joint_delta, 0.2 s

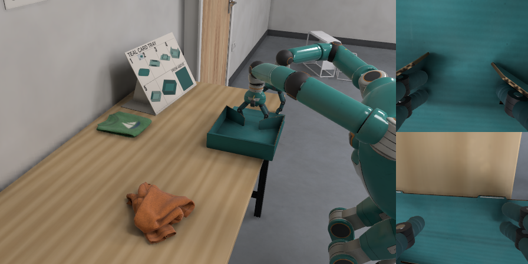R joints 97 91 -57 117 93 -81 -129, 505 -286 836, 18 7 -98, -98 -1 -18, 83, tips 0 -50 145, 12 51 146, -12 49 147. L joints 141 10 -106 47 -55 78 58, 550 -148 819, -1 0 -100, 100 -2 -1, 74, tips 0 46 146, 12 -45 146, -12 -45 147. Torso joints 322. Base. Camera 383 1286 1548, 24 -84 -48, -96 -29 3

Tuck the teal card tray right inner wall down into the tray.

R492521504546475518523489t500507496i500493500m500494498 L499500497505496493503499t500500500i500501501m500500500 B500500500
